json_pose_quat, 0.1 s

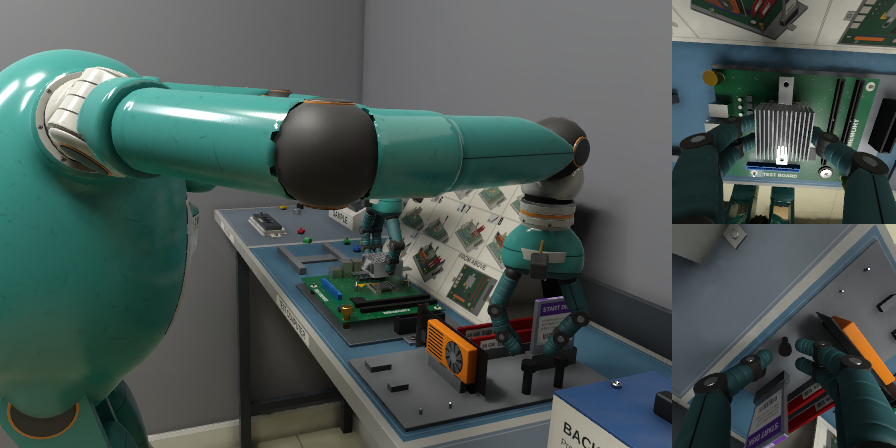R 500 -451 928, 0 0 -100, -77 64 0, 24, tips 0 -21 145, 12 20 147, -12 20 147. L 474 -74 923, 1 2 -100, 0 -100 -2, 50, tips 0 33 145, 12 -34 146, -12 -34 146. Base. Camera 45 -966 1223, 35 91 -23, 94 -35 2
{"right": {"position": [0.500, -0.451, 0.928], "rotation": [0.002, 0.422, -0.906, 0.001], "gripper": 0.024, "thumb": [0.000, -0.021, 0.145], "index": [0.012, 0.020, 0.147], "middle": [-0.012, 0.020, 0.147]}, "left": {"position": [0.474, -0.074, 0.923], "rotation": [0.009, -1.000, -0.002, -0.005], "gripper": 0.050, "thumb": [0.000, 0.033, 0.145], "index": [0.012, -0.034, 0.146], "middle": [-0.012, -0.034, 0.146]}, "base": [0.000, 0.000, 0.000]}

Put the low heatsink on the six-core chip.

{"right": {"gripper": 0.025, "thumb": [0.000, -0.022, 0.145], "middle": [-0.012, 0.020, 0.146]}, "left": {"position": [0.474, -0.074, 0.919], "rotation": [0.009, -1.000, 0.000, -0.003], "gripper": 0.035, "thumb": [0.000, 0.012, 0.139], "index": [0.012, -0.016, 0.142], "middle": [-0.012, -0.016, 0.142]}}
